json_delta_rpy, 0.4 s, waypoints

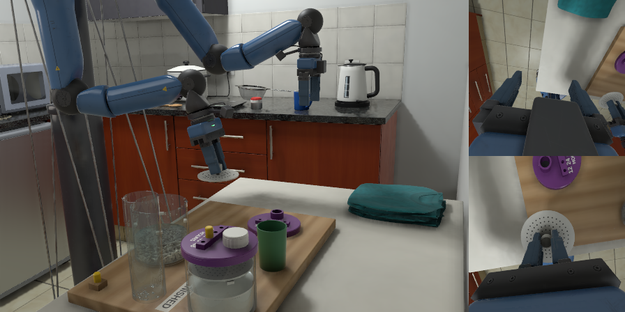R 453 -102 141, 29 -1 -96, -2 -100 0, 20. L 595 229 278, 0 0 -100, 0 -100 0, 94. Base. Camera 996 -1082 456, -44 87 -25, 90 44 -4

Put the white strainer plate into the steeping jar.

{"right": {"position": {"x": 0.4, "y": -1.2, "z": 2.0}, "rotation": {"roll": 0.0, "pitch": -0.1, "yaw": 0.0}, "grip": 0.00}, "left": {"position": {"x": 1.2, "y": 0.4, "z": 1.6}, "rotation": {"roll": 0.0, "pitch": -0.1, "yaw": 0.0}}, "base": {"forward": 0.1, "left": 0.1, "turn_left": 0.0}}
